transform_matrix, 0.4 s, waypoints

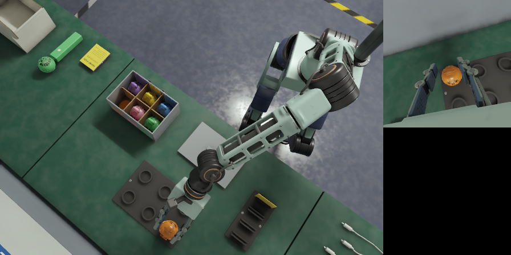R 756 -321 115, 68 -22 -70, -31 -95 0, 52. Base. Camera 724 -253 1083, -30 -11 -95, -34 94 0
matrix: 0.664 -0.310 0.680 0.756 -0.218 -0.951 -0.221 -0.321 0.715 -0.001 -0.699 0.115; gripper: 0.052
base: 0.000 0.000 0.000

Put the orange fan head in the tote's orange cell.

matrix: 0.664 -0.310 0.680 0.755 -0.218 -0.951 -0.220 -0.320 0.715 -0.002 -0.699 0.096; gripper: 0.036
base: 0.000 -0.001 0.000
